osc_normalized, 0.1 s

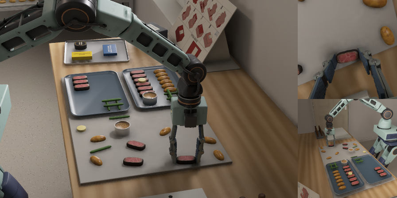R 619 -21 34, 0 0 -100, 100 -2 0, 56. Base. Camera 410 -1186 894, 7 87 -50, 100 -8 0

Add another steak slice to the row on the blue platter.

[0.000, 0.000, 0.000, 0.000, 0.000, 0.000, 0.21, 0.000, 0.000, 0.000]
